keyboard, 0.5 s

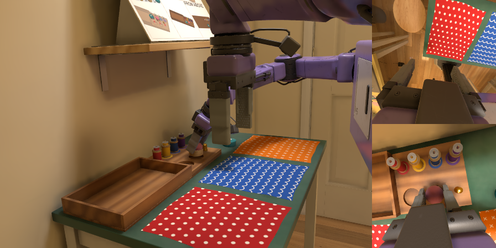R 12 317 966, -43 87 25, 49 0 87, 45. L 73 141 514, 0 100 0, 49 0 87, 94. Base. Camera 373, -1 24 97, 100 5 0

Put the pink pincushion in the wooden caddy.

R> f3 x3
